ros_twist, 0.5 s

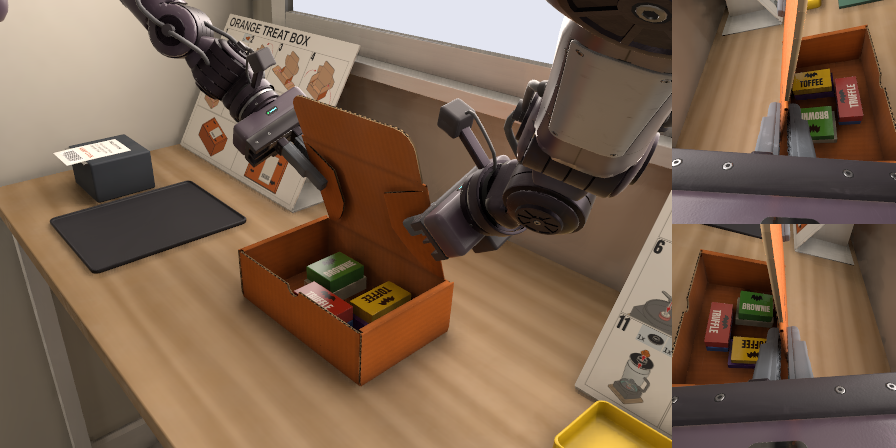R 494 -131 154, 15 82 -55, 94 5 33, 6. L 487 38 154, 21 -81 -55, -95 -2 -33, 6. Base. Camera 38 -542 471, 56 69 -47, 78 -63 0

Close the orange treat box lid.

right_twist: {linear: {x: -0.052, y: -0.002, z: -0.031}, angular: {x: 0.03, y: -0.72, z: 0.01}}
right_gripper: {position: 0.000}
left_twist: {linear: {x: -0.051, y: -0.001, z: -0.032}, angular: {x: 0.03, y: -0.71, z: 0.00}}
left_gripper: {position: 0.000}
cmd_vel: {linear: {x: 0.000, y: 0.000}, angular: {z: 0.000}}
